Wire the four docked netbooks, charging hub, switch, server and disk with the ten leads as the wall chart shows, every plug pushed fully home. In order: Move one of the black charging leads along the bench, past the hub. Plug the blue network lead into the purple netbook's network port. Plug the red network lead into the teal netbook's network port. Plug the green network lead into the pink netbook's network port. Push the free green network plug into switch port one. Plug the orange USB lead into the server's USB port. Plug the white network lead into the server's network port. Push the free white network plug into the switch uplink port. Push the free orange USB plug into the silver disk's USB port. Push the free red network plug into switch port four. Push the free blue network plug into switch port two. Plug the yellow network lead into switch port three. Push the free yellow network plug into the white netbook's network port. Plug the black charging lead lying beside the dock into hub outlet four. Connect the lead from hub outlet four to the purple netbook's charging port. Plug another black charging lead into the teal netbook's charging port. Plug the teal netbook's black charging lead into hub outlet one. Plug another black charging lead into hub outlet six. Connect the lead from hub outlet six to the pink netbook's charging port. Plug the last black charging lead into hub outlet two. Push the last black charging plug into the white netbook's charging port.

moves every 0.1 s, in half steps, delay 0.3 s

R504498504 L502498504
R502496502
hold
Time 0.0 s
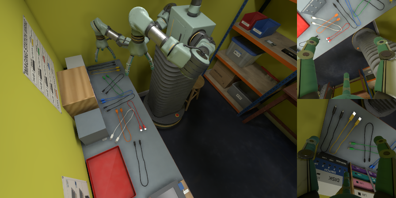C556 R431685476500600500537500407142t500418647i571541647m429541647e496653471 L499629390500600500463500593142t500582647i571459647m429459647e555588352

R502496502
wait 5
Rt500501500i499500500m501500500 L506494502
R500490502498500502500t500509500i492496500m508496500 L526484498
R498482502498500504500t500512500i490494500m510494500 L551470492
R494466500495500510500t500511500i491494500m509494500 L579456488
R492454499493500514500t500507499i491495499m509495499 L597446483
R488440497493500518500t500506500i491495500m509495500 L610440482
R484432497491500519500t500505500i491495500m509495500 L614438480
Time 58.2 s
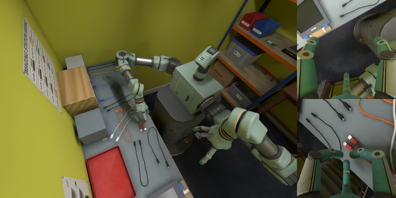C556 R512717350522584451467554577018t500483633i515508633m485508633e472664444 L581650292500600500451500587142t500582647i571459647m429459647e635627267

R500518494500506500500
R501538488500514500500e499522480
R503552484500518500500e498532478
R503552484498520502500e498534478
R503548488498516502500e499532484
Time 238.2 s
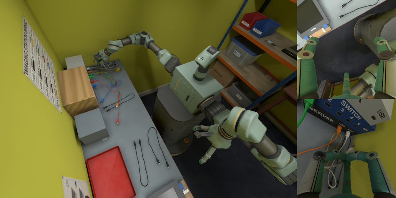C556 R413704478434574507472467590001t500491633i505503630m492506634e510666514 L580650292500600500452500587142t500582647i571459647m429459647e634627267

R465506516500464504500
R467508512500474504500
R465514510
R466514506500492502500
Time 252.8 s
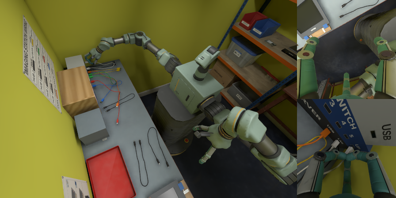C556 R392709482430570488443455569000t500492633i505503631m493507634e502663508 L580650292500600500452500587142t500582647i571459647m429459647e634627267

R496494498500504502500
R490494495
R486494493502504502500
R484494493
R483494491
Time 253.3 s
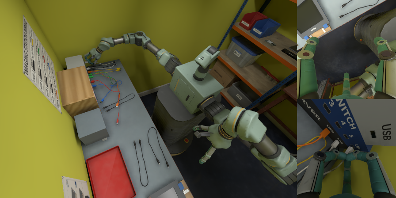C556 R392709482429570489444455569000t500492633i505503631m493507634e502663508 L580650292500600500452500587142t500582647i571459647m429459647e634627267

R479494488
R477494488t500511493i491495492m513490488
R477496488t500510494i492496494m511491490
R481494491
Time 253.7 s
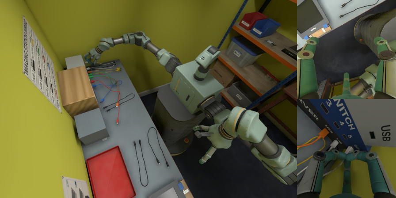C556 R391709482429570490445454570000t500491633i505503631m493507634e501663506 L581650292500600500452500588142t500582647i571459647m429459647e634627267

R481494491500500504500t500511494i491495494m513490489
Rt500512493i490495493m513490488
hold
hold
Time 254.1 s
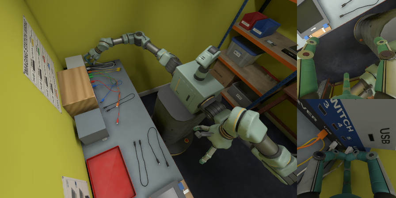C556 R390709482429570490445454570001t500491632i505503630m493506634e499662505 L581650292500600500452500588142t500582647i571459647m429459647e634627267

R495494490
R505494490t500508495i495497495m509493491
R507494490t500499498i503502500m500498496
R507490490t500493500i509505502m494502499
R519468491t500491501i509505503m493502500
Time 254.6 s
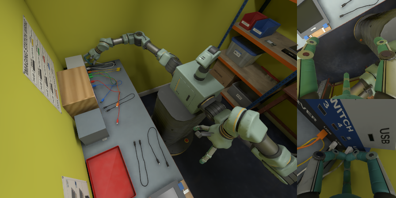C556 R390709482429570490446454570000t500491632i505503630m493506634e499662505 L581650292500600500452500587142t500582647i571459647m429459647e634627267

R537442491498496500500t500494501i510505503m494502500
R557414490498488498500i504503501m496500499
R573400483498480496500i501501500m499500499
R589402466500472494500m501500500
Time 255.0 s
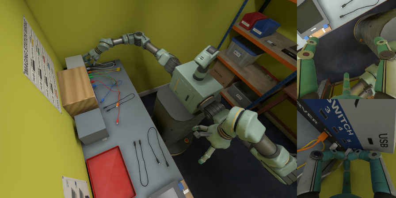C556 R391708480428569490445453570013t500485632i511506631m487509633e501663507 L580650292500600500451500587142t500582647i571459647m429459647e634627267

R600414447500466494500
R606436425501462492500
R607456411501458492500
R603474401501456492500
